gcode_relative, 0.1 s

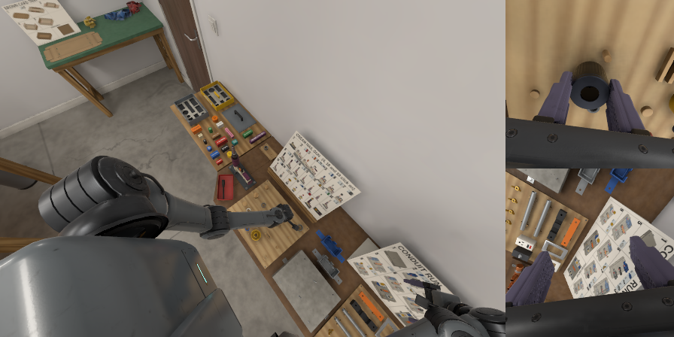R 510 -392 389, 0 0 -100, 74 67 0, 94. L 390 64 37, 0 0 -100, -100 -3 0, 43. Base. Camera 195 48 1054, 24 33 -91, 81 -59 0

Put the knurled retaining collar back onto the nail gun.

T2 G91 G1 X-0.1 Y-0.2 Z5.0 A0.0 B0.0 C0.0 S34.0
